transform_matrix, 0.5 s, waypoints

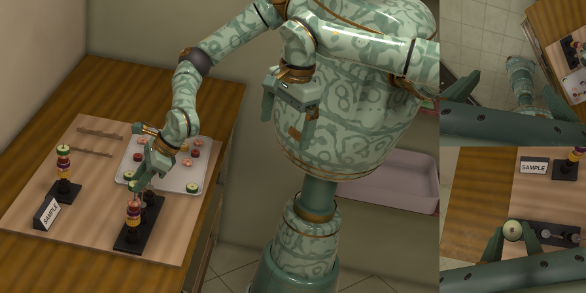R 518 -162 214, 44 -22 -87, -44 -90 0, 32. L 410 211 560, 0 0 -100, 0 -100 0, 110. Base. Camera 1271 1033 1254, -54 -64 -54, -80 58 12
right matrix: 0.780 -0.443 0.442 0.518 -0.386 -0.896 -0.218 -0.162 0.493 0.000 -0.870 0.214; gripper: 0.032
left matrix: 1.000 0.000 -0.001 0.410 0.000 -1.000 0.000 0.211 -0.001 0.000 -1.000 0.560; gripper: 0.110
base: 0.000 0.000 0.000

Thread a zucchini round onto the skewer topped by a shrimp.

right matrix: 0.781 -0.444 0.440 0.518 -0.386 -0.896 -0.218 -0.162 0.491 0.000 -0.871 0.176; gripper: 0.027
